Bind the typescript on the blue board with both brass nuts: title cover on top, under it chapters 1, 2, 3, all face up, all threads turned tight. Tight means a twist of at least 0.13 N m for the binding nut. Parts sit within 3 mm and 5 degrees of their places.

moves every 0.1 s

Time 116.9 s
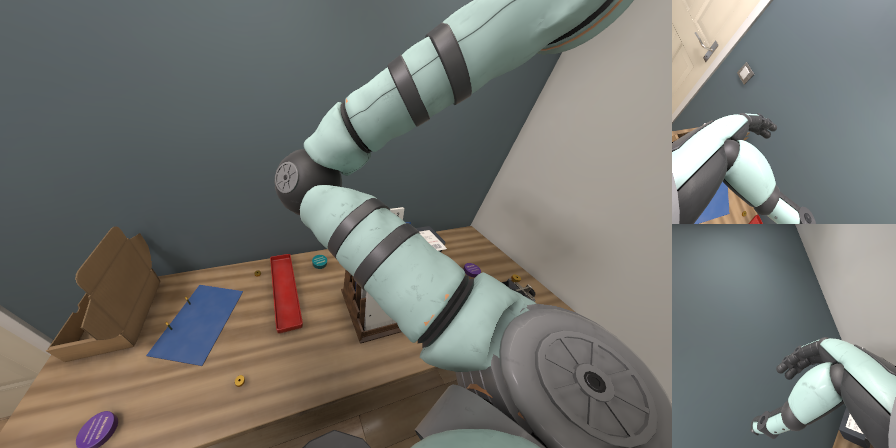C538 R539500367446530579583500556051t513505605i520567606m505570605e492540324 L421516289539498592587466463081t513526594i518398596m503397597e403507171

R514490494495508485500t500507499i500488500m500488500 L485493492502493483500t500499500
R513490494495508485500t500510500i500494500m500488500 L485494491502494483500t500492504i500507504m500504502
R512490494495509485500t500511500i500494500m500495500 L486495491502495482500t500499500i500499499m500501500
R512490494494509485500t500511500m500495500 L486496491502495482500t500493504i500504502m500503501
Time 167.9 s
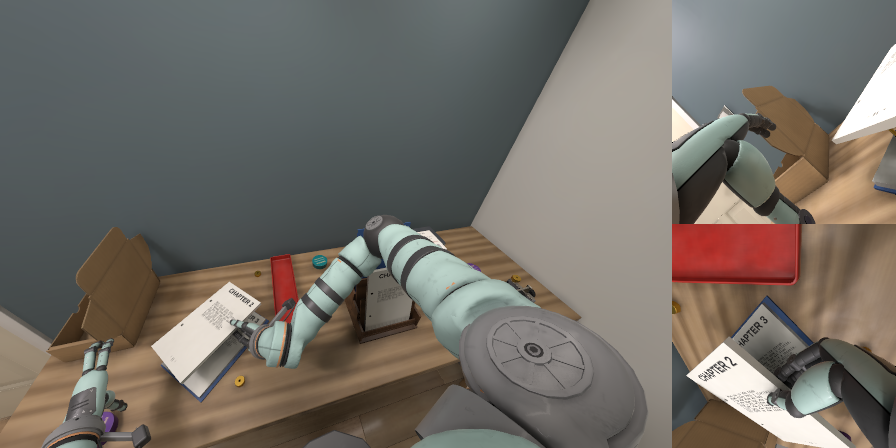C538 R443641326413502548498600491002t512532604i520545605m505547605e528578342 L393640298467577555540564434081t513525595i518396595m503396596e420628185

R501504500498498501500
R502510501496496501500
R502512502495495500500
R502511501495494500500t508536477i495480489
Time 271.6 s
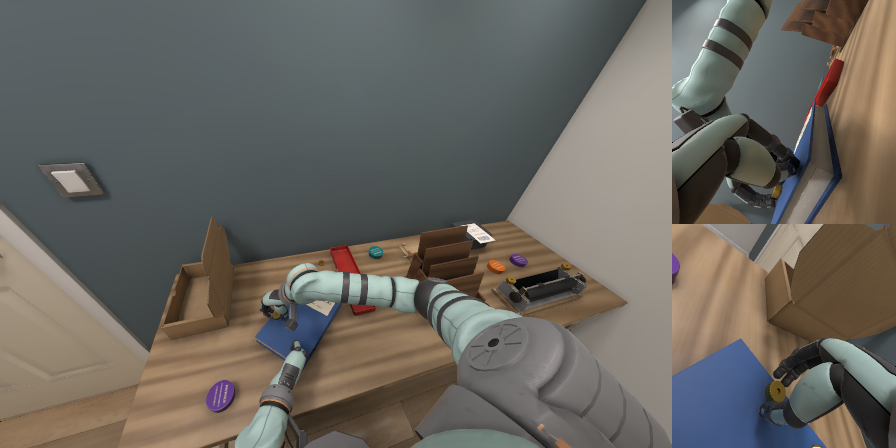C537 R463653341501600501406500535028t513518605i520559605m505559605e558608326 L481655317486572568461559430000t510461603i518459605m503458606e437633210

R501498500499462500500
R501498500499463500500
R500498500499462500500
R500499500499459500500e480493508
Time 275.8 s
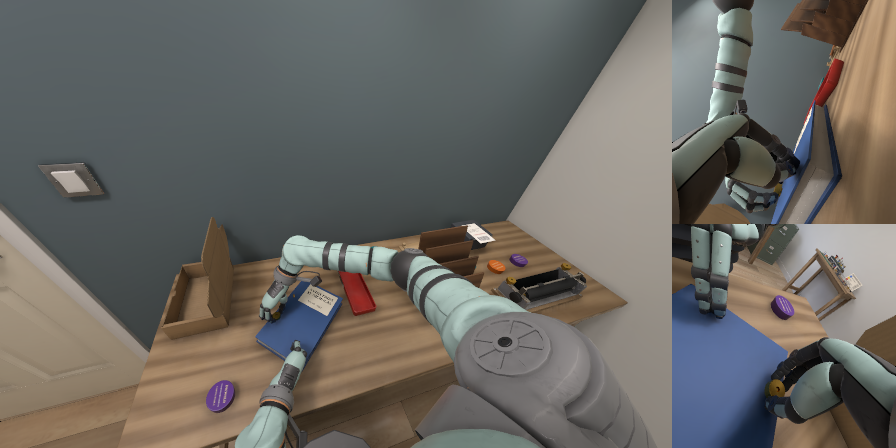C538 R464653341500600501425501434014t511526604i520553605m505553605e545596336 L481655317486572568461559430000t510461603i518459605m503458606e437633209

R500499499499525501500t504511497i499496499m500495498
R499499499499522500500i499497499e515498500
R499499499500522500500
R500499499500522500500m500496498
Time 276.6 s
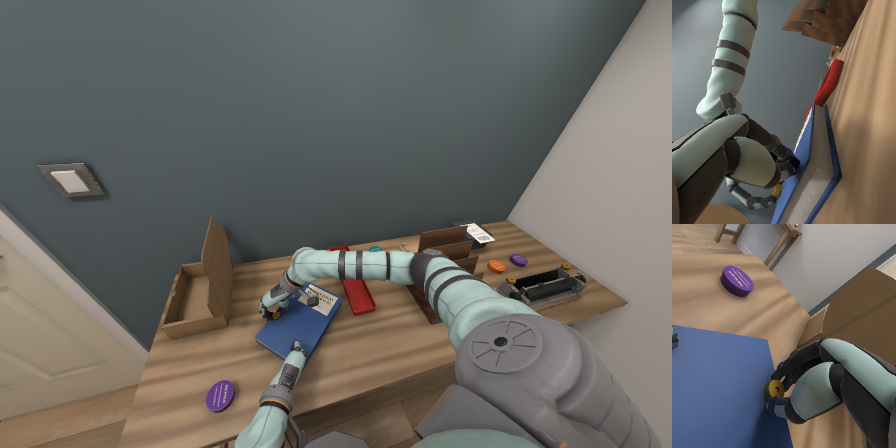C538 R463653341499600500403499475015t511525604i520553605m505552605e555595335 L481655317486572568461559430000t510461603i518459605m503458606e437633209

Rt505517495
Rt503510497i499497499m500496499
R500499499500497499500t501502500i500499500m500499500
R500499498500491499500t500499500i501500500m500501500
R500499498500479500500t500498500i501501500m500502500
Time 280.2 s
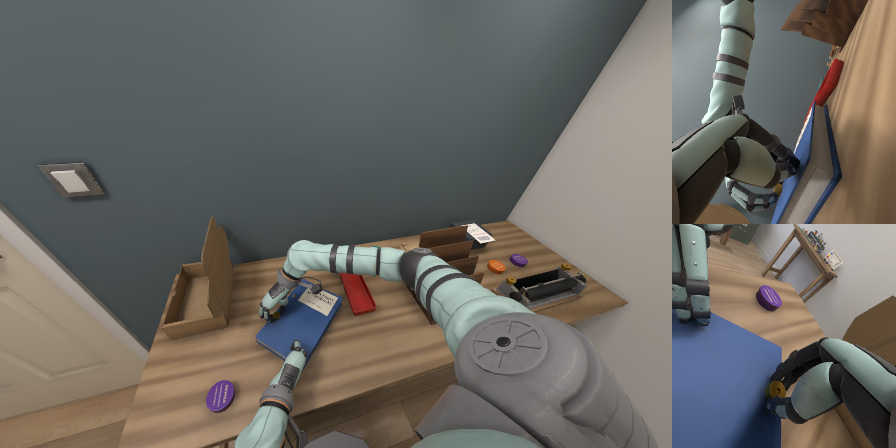C538 R464653341500600500416500446013t509526604i520551604m506552605e550595336 L481655317486572568461559430000t510461603i518459605m503458606e437633209

R500499499500515500500t508526489
R500499499500515500500
R500499499500515500500
R500499499500515500500
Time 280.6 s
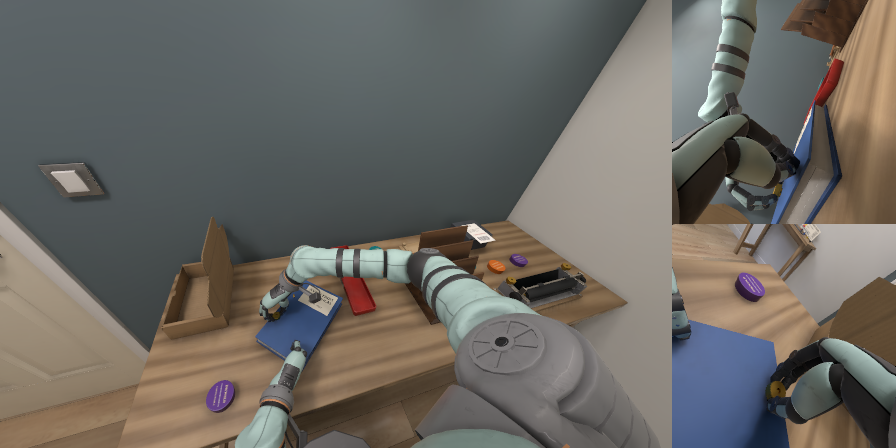C538 R464653341500600500407500464013t509526604i520551604m506553605e554595336 L481655317486572568461559430000t510461603i518459605m503458606e437633209

R499499499500512500500
R499498499500507500500t510526489
hold
hold
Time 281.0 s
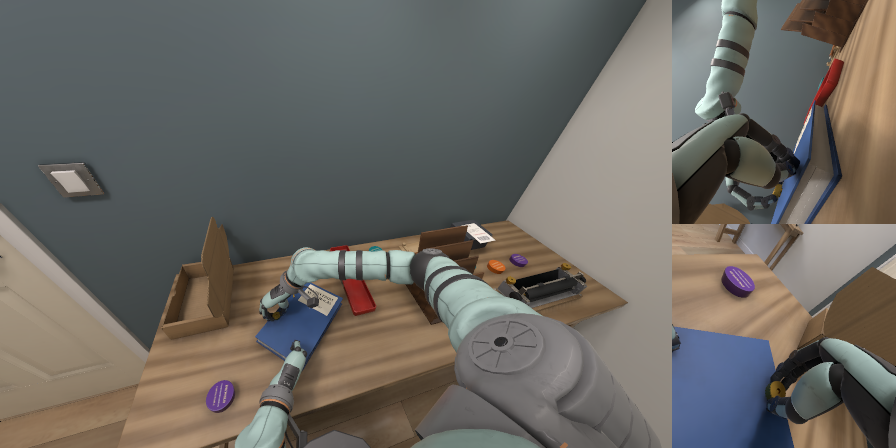C538 R464653341500600500403500475013t509526604i520551604m506553605e555595336 L481655317486572568461559430000t510461603i518459605m503458606e437633209

R500499500500498500500t509523491i498492497m499488494
R499499500500494500500t504510497i499497499m499495498
R500499499500482500500t499500500i500501500m500501500
R501499499500471500500t499499500
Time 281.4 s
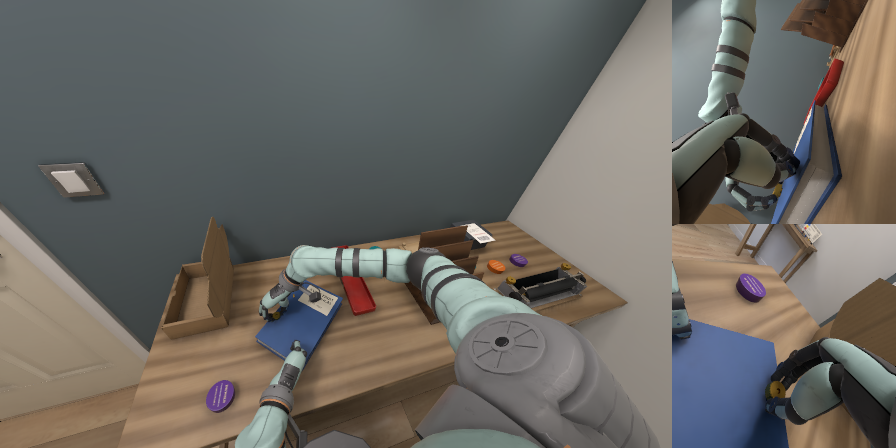C537 R464653341500600500410500457016t509524604i520552604m506554606e553595336 L481655317486572568461559430000t510461603i518459605m503458606e437633210

R500499499500464500500t499499500i500501500m500502500
R500498500500461500500t500498500i500502500m500502500
R500498500500460500500t500496500i500504500m500504500
R500498500500463500500t502494500i500508501m500505500
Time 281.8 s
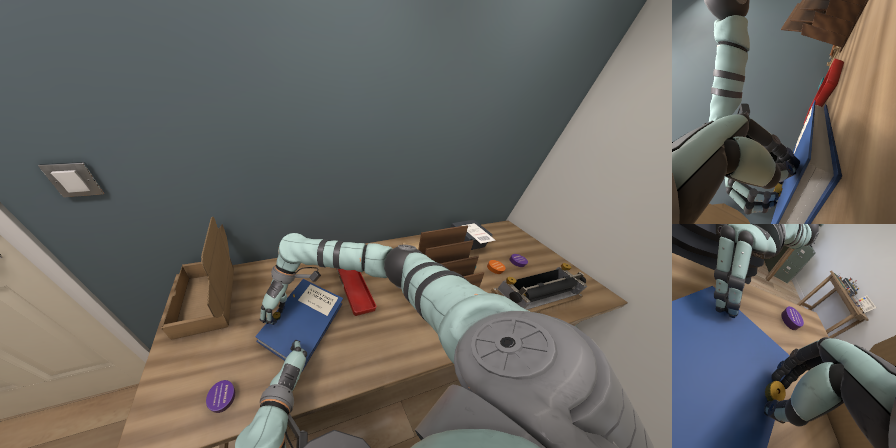C538 R464653341499600500448499415022t509521605i521555605m506557606e541594337 L481655317486572568461559430000t510461603i518459605m503458606e437633209

R500498500500477500500t503496500i500506501
Ri500503501
R501499499501499499500t502500500
hold
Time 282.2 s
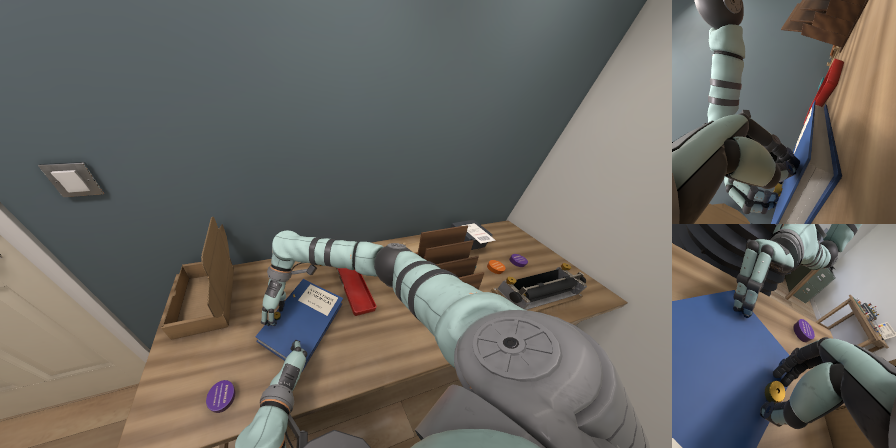C538 R464653341500600500460500408029t512518605i521560606m506560606e536593337 L481655317486572568461559430000t510461603i518459605m503458606e437633209

Rt501504500i499496500m500496500
Rt501506500i499494500m500494500
Ri500494500
Rt500505500i500493500m500494500
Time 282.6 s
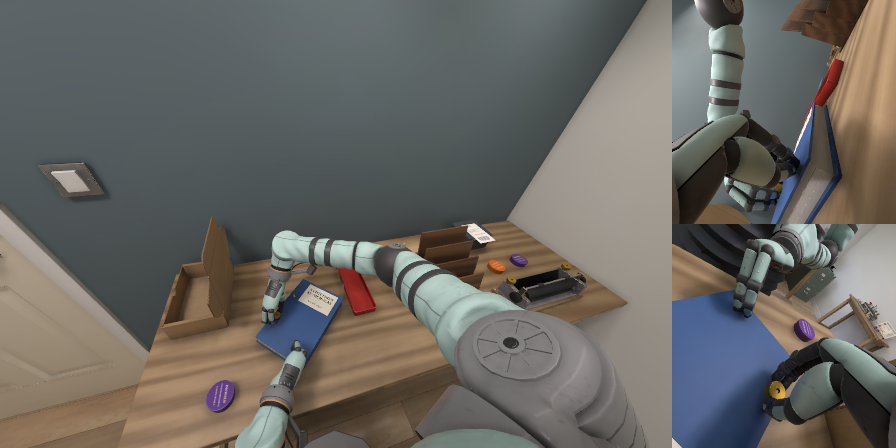C538 R464653341500600500460500408019t513523605i520554606m506555606e536593337 L481655317486572568461559430000t510461603i518459605m503458606e437633209

Rt500499500i500494500m500494500
Rt500499500m499499500
Rt501510497i499495498m499495497
Rt502522493i498491496m499491495
R501499500500501500500t502525491i498489495m499489495 L499503500
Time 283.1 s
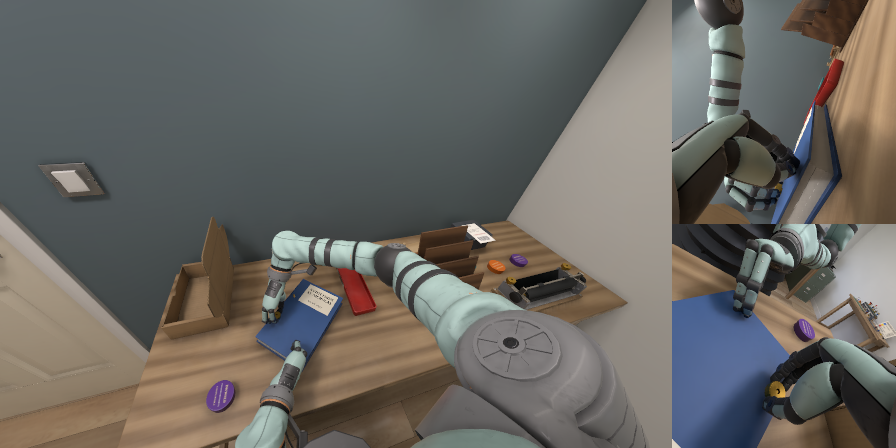C538 R464653341500600500460500408014t513525604i520552606m505552605e536593337 L481655317486572568461559430000t510461603i518459605m503458606e437633209

R501499500500506500500t501519494i498491497m500492497
R500498499500511500500
R500498499500513500500i498490496m500491496
R500499499500514500500t502519493
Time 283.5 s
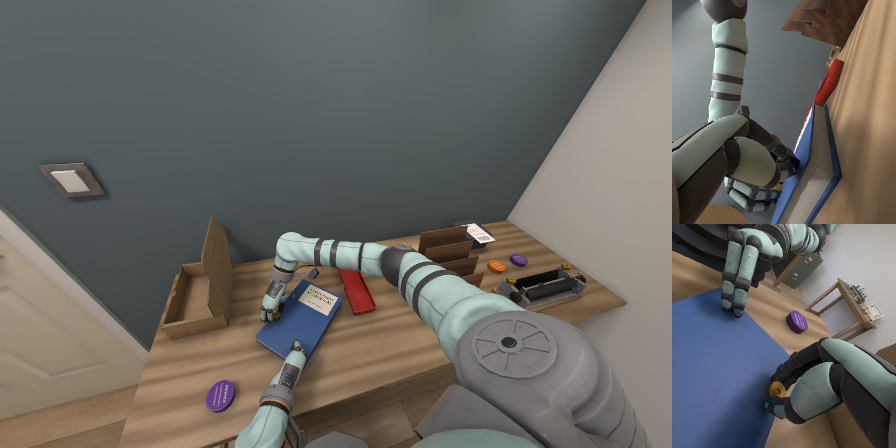C538 R464653341500600500446500416014t511525604i520551605m505552605e539594337 L481655317486572568461559430000t510461603i518459605m503458606e437633209

R500499499500514500500
R500498499500514501500t504520493m500490496
R500498500500514501500
R500499500500513500500t506523491i498489496m499488495
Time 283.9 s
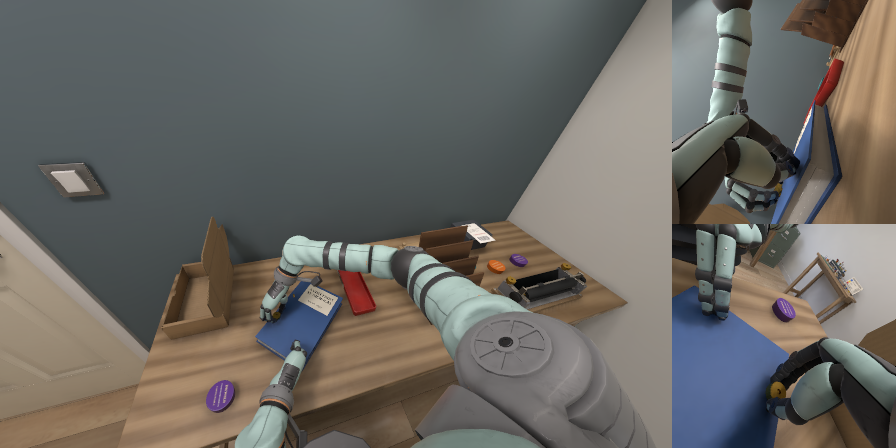C538 R464653341500600500429500429014t509525604i520550605m506553606e545595337 L481655317486572568461559430000t510461603i518459605m503458606e437633210

R499499500500513500500t508525490m499487494
R500499499500514500500
R500498499500514500500i498488496
R499498500500514500500
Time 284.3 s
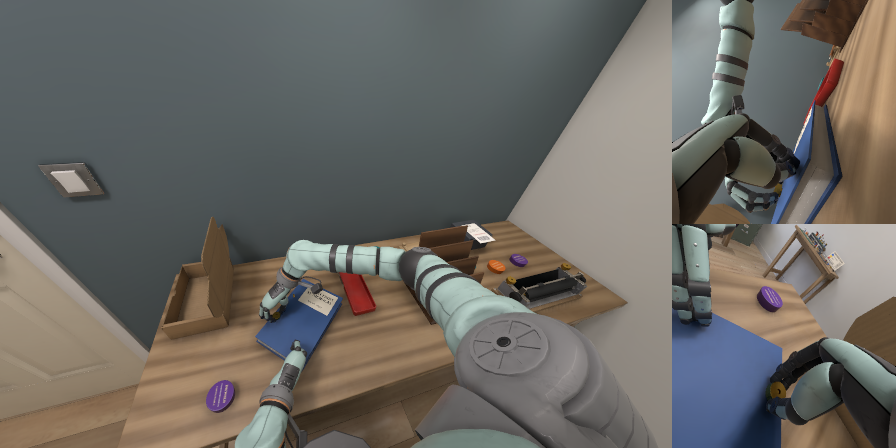C538 R464653341500600500416500445013t509526604i520550605m506553605e549595336 L481655317486572568461559430000t510461603i518459605m503458606e437633210

R500499499500514500500
R500499499500513500500t510525489e508497501
R500499499500508500500
hold
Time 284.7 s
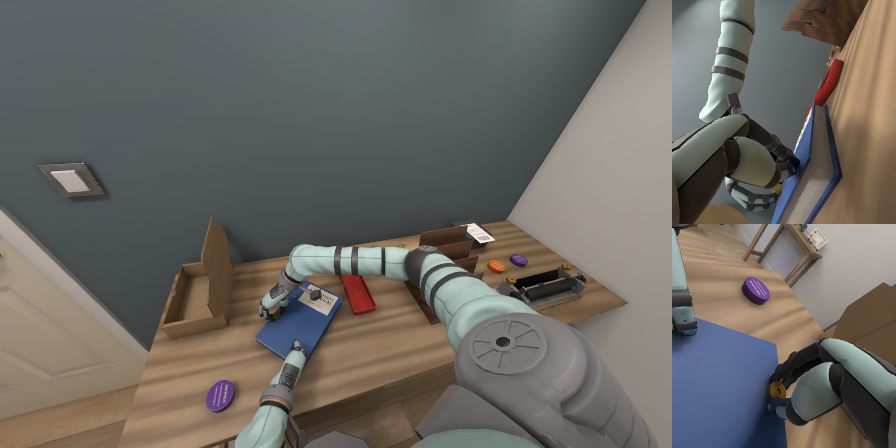C538 R464653341500600500409500458013t508526604i521549605m506553605e553594337 L481655317486572568461559430000t510461603i518459605m503458606e437633210

hold
Rt509520493i498492497m499489495
R500498500500498500500t503507499i499497499m499496499
R500498500500494500500t500499500i500501500m500501500
R500499499500488500500t500499500i500501500m500501500
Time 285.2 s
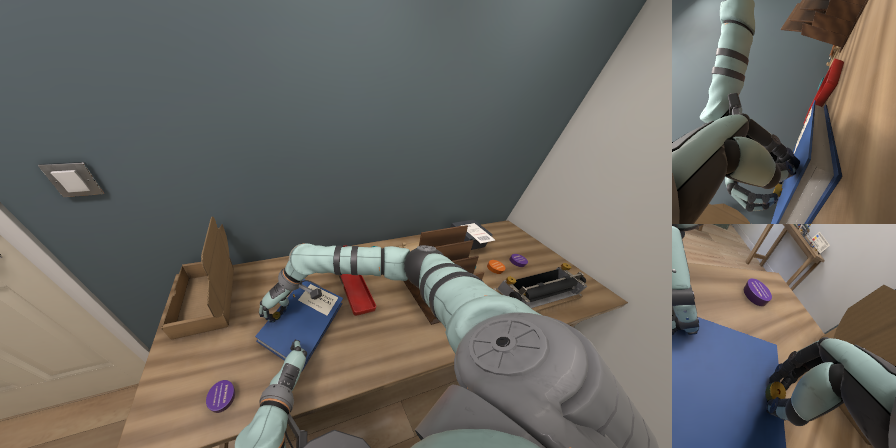C538 R464653341500600500411500454015t508524604i521550605m506553606e552594337 L481655317486572568461559430000t510461603i518459605m503458606e437633210

R500499500500473500500t500498500i500502500m500502500
R500499500501459500500t501498500i500502500m500502500
R500499500500452500500t501495500i500507500m500505500
R500498500500454500500t503494500i499508499m500505499
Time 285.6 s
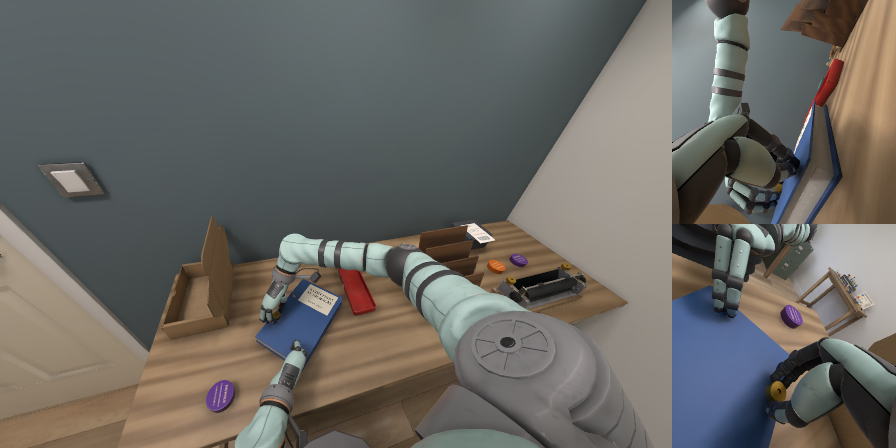C538 R464653341500600500448500415021t509521604i521554605m506556606e539593337 L481655317486572568461559430000t510461603i518459605m503458606e437633210

R500498500500471500500t503497500i499506500
Rt503499500
hold
hold
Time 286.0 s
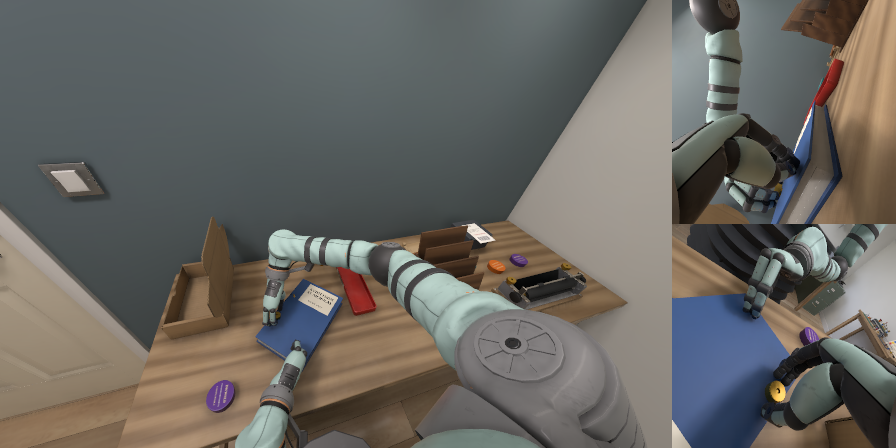C538 R464653341499600500471499404029t512518604i520560605m506560605e532592337 L481655317486572568461559430000t510461603i518459605m503458606e437633209

Rt501503500i500497500m500498500
Rt501505500i500495500m500495500
Ri500495500
Rt500504500i500495500m500495500
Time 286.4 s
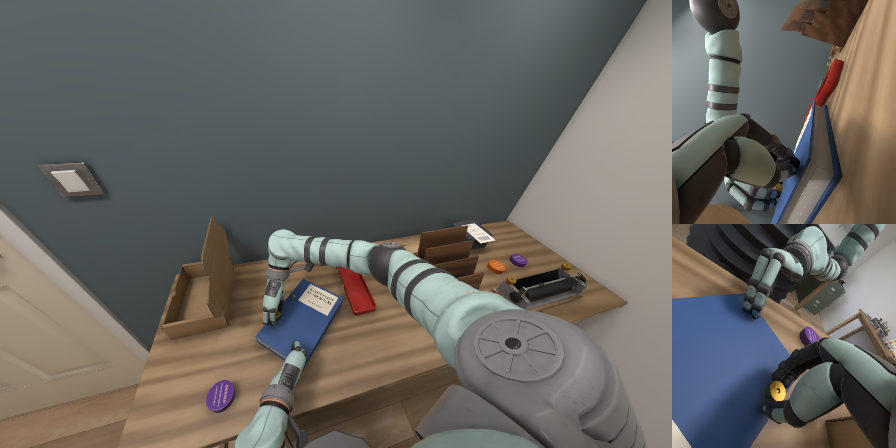C538 R464653341500600500471500404021t513522604i520556605m506557605e532592337 L481655317486572568461559430000t510461603i518459605m503458606e437633209

Ri500495500m500495500
Rt500503500i500495500m500495500
Rt500499500i500498500m499500500
Rt501509498i499495498m499496498
Rt502519494i498491496m499492496
Rt502522492i498489496m500490495
Rt502516495i499492497m500492497
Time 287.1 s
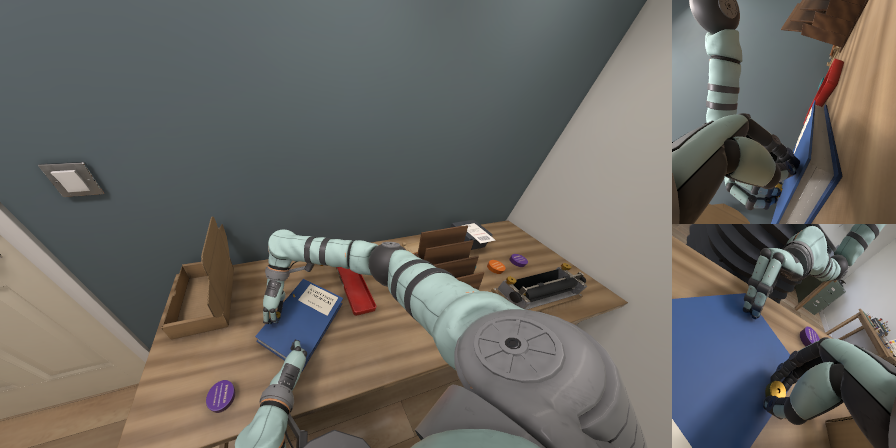C538 R464653341500600500471500404014t513525604i520552605m505553605e532592337 L481655317486572568461559430000t510461603i518459605m503458606e437633210

R500498499500505500500t502516495i499490497m500492497
R500498499500511500500
R501498499500514500500t501517494i498491497
R501499499500514500500
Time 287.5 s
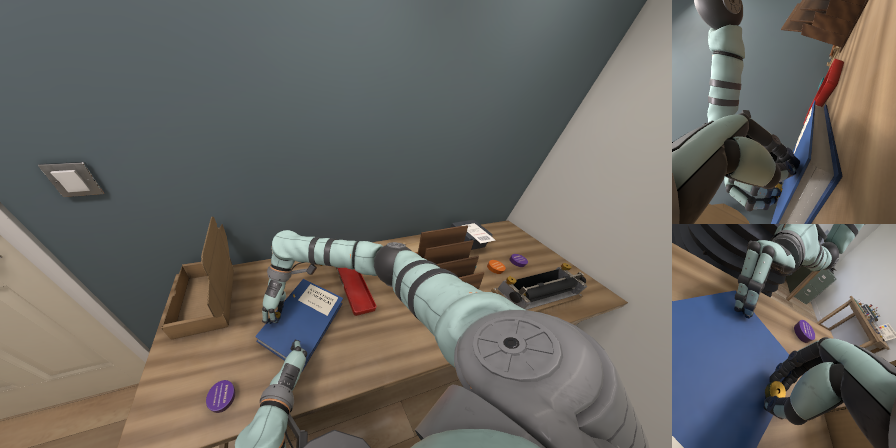C538 R464653341500600500459500409014t511525604i521551605m506553605e536593337 L481655317486572568461559430000t510461603i518459605m503458606e437633209

R500499499500514500500
R500498499500514500500t505518494i498491497m499490496
R500498499500514500500t506521492i498490496m499489495
R499499499500514500500t508524491i498489496m499487495
